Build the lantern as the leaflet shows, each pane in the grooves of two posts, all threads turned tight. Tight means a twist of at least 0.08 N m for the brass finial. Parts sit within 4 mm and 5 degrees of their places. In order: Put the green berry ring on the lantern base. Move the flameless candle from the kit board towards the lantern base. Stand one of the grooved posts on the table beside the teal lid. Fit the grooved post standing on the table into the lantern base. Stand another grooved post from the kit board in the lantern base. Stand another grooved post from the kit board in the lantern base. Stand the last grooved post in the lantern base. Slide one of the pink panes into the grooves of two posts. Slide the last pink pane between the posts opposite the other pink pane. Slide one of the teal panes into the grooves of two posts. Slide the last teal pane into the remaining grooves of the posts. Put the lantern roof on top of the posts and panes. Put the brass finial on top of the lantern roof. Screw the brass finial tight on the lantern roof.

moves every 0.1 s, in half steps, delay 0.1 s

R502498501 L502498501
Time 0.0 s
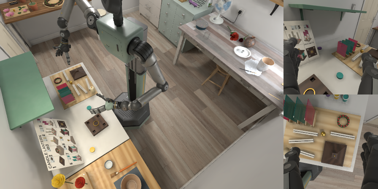C558 R326755502469590469425496566126t500425645i523574647m500574647r477574647e361654590 L415758392401507511511501599126t500576645i523426647m500426647r477426647e545752433

R502492501 L503492502
R503478502e502482501 L503478502e500482500
R503462502e500464500 L504464500e500464500
R504452500e500454500 L503454499e500454500
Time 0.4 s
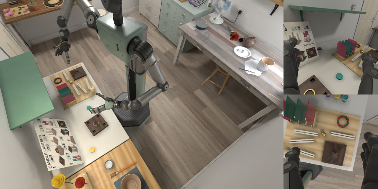C558 R325750503469590469425496566126t500425645i523574647m500574647r477574647e362650590 L415754393401507511511501599126t500576645i523426647m500426647r477426647e545749433

R504456500e498458499 L503458499e500458500
R503462499e497460498 L503462499e500458500
R502480501e497476498 L502480501e500474500
R502494501 L502494501
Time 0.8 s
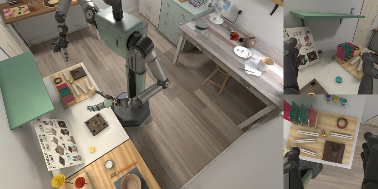C558 R326743502469590469425496566126t500425645i523574647m500574647r477574647e361642589 L415747392401507511511501599126t500576645i523426647m500426647r477426647e545741433

hold
hold
hold
hold
B501505507
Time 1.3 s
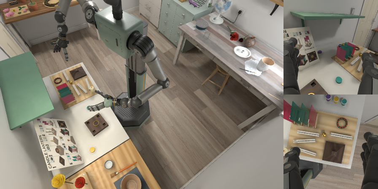C558 R326743502469590469425496566126t500425645i523574647m500574647r477574647e361643590 L415747392401507511511501599126t500576645i523426647m500426647r477426647e545741432

B502516522
B503529540
B503539553
B503544558
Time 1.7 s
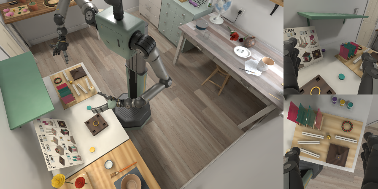C558 R333744480473590466418497557126t500425645i523574647m500574647r477574647e360643570 L433746380400507500500501600126t500576645i523426647m500426647r477426647e559741433

B503542555
B503534545
B502521529
B501507512
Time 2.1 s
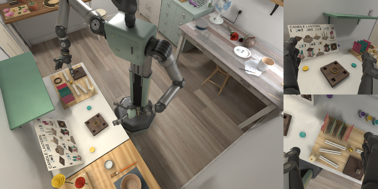C558 R350742451476590463411495546126t500425645i523574647m500574647r477574647e362642544 L462747365401506488488500599126t500576645i523426647m500426647r477426647e578741436

hold
hold
hold
hold
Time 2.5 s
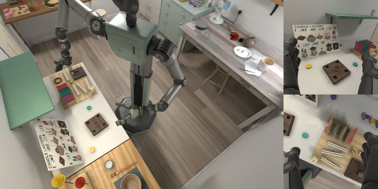C558 R347744452478590462411497545126t500425645i523574647m500574647r477574647e362643544 L461746367401507487487501599126t500576645i523426647m500426647r477426647e578741436

hold
hold
hold
hold
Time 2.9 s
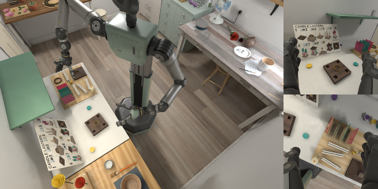C558 R349743450477590463411496545126t500425645i523574647m500574647r477574647e362643544 L462747365401506487487500599126t500576645i523426647m500426647r477426647e578741436

hold
Ri500501500r500501500
Ri500507497r500507497
Ri500516492r500516492
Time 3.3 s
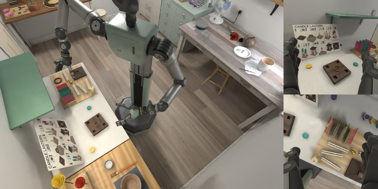C558 R348743451477590462411496545126t500425645i523575646m500574647r477575646e362643544 L462747366401507487487501599126t500576645i523426647m500426647r477426647e578741436

Ri500519489r500519489
Ri500514492r500514492
Ri500513491r500513491
Ri500510492r500510492
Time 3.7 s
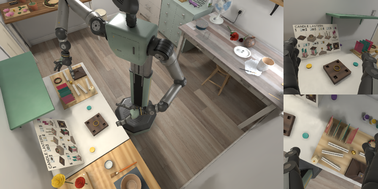C558 R349743451477590462411496545126t500424645i523594636m500574647r477594636e362643544 L462747366401507487487501599126t500576645i523426647m500426647r477426647e578741436

Ri500508493r500508493
Ri500505496r500505496
R502498504t500503500m500498500 L503500502497500498500
R498500508t500506500m500494500 L499506506489502495500
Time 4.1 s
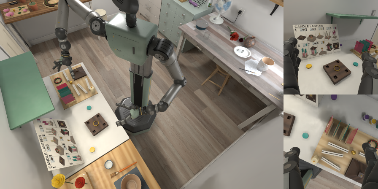C558 R348743451477590463411496545126t500425645i523603629m500573647r477603629e362642544 L462747365401507487487502599126t500576645i523426647m500426647r477426647e578741436

R489506514502500501500t500509500m500491500 L494514513476502490500
R474518527506502501500t500510500m500490500 L490524517459504479500
R462534540512506503500t500510500m500490500 L487530520444508473500
R449552549517514506500t500508500m500490500 L486530519438512471500
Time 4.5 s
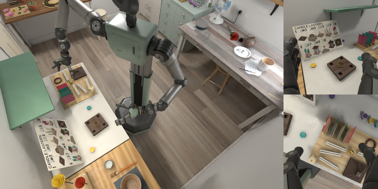C558 R344746455476591466412494546111t500434645i523603629m500563647r477603629e362642544 L460751368402515487491525596126t500576645i523426647m500426647r477426647e580739435

R440568552522520506500t500507499m500496499 L486528519434514469500
R436580555524528507500m500496499 L490526517434518467500
R437586557519534507500t500500501m500493501 L490524517435520468500
R439588559510536506500t500496500m500499500 L491522515437522469500
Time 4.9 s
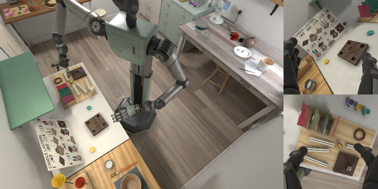C558 R331762467468594485421483559096t500442645i523603629m500556646r477603629e355650537 L457758372406531487512568573126t500576645i523426647m500426647r477426647e582737430

R437592560502538504500t500499500 L492522516435526468500
R438590556496538500500t500503500m500501500 L492520516438528467500
R433590553491538492500t500512500i500498502m500485500r500498502 L491520515438532467500
R424586547489536484500t500503500i500500499m500501500r500500499 L492518514440534468500
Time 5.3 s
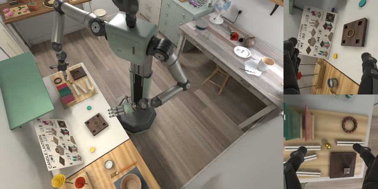C558 R316782480466594495440482578095t500441645i523603629m500554647r477603629e351659532 L454763375413547486541586530126t500576645i523426647m500426647r477426647e582736423

R418582542489534479500 L492520514443536467500
R416572533491530476500 L489520514447538468500
R420560528495526474500i500504496r500504496 L491520515449538469500
R431550521499520478500i500504496r500504496 L492520514449542469500
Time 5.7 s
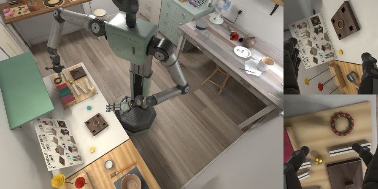C558 R297802489484599495461498592093t500444646i523599632m500554647r477599632e347673524 L451768378423562485564573474126t500576645i523426647m500426647r477426647e579736414

R445540513501516487500i500504496r500504496 L491522515450546467500
R467526508501510494500 L491522515452546468500
R487514506 L490524517454548467500
R497504505 L489526519457550467500
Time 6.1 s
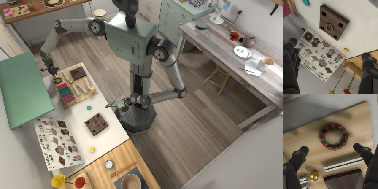C558 R289808490491599496468501595094t500444646i523599632m500555647r477599632e346685516 L449773381433573485563544435126t500576645i523426647m500426647r477426647e571736405

Ri500504496r500504496 L489526519459552468500
L486528519463550468500
L486530519468546471500
Ri500504496r500504496 L489524514478534479500
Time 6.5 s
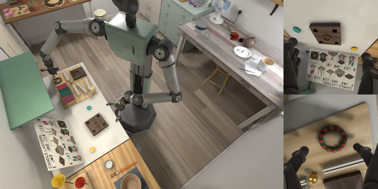C558 R288809491490599497468500595094t500444645i523599633m500555647r477599633e346685516 L446780385446583484538507408126t500576645i523426647m500426647r477426647e560737397

L495516511487522487500
L500506507
Ri500504496r500504496
L503498502500500500500
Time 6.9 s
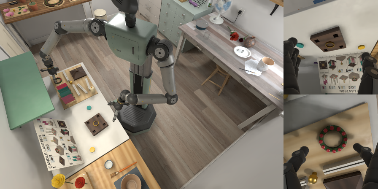C558 R288809491490599497468500595094t500444645i523598633m500555647r477598633e346685516 L444783387451586483525496403126t500576645i523426647m500426647r477426647e556737396

hold
hold
Ri500504496r500504496
hold
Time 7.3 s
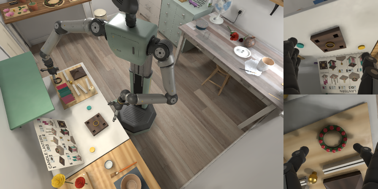C558 R288809491490599497468500595094t500444645i523598633m500555647r477598633e346685516 L444783387451586483525496403126t500576645i523426647m500426647r477426647e556737395

R504496500
R504494500 L506498501
Ri500504496r500504496
hold
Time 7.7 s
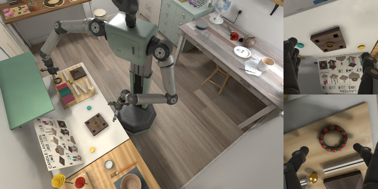C558 R288808491490599497468500595094t500444645i523598633m500555647r477598633e346685516 L445783387451586483525496403126t500576645i523426647m500426647r477426647e556737395

hold
R501510503
R497526505i500504496r500504496
R496540507
R496544507500502500500
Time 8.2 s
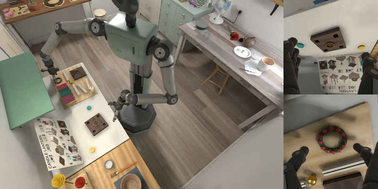C558 R287814491490599496468500595094t500444645i523597634m500555647r477597634e347690513 L445783387451586483525496403126t500576645i523426647m500426647r477426647e556737396

R499536506
R501522503
Ri500504497r500504497
R503500499
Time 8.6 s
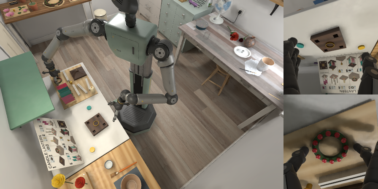C558 R287819492490599497468500595094t500444645i523597634m500555647r477597634e348695510 L445783387451586483525496403126t500576645i523426647m500426647r477426647e556737395

hold
Ri500504496r500504496
Rt500501499m500498500
Rt500505499m500495500
hold
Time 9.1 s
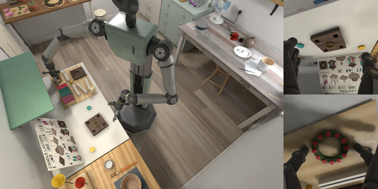C558 R287819492490599497468499595092t500445645i523599633m500555646r477599633e348695509 L445783387451586483525496403126t500576645i523426647m500426647r477426647e556737396

Rm500494500
Rt500502500m500494500
Rm500494500
Rt500502500m500494500
Rt500503500m500493501
Rm500493501
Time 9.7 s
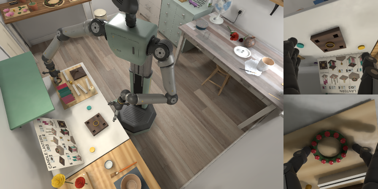C558 R287819492490599497468499595085t500449645i523598633m500552646r477598633e348695509 L445783387451586483525496403126t500576645i523426647m500426647r477426647e556737396

Rt500503500
hold
Rt500503500m500494500
hold
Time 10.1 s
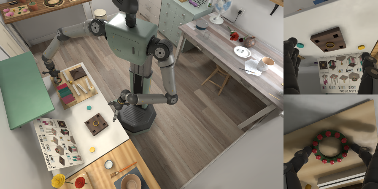C558 R286819492490599497468499595081t500451645i523598633m500550646r477598633e348695509 L445783387451586483525496403126t500576645i523426647m500426647r477426647e556737396

hold
Rt500502500m500494500
hold
Rt500502500m500494500
Rm500494501
Rt500503501
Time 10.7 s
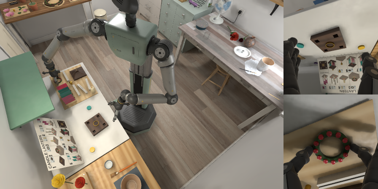C558 R287819492490599497468499595076t500454645i523598633m500547646r477598633e348695509 L445783387451586483525496403126t500576645i523426647m500426647r477426647e556737396

Rt500502500m500492500
Rt500510500i500501499m500480499r500501499
Rt500517498i500498502m500469495r500498502
R504498500t500519498i500495504m500467495r500495504
R504490500t500521497i500495504m500466494r500495504
R504480500i500495504r500495504
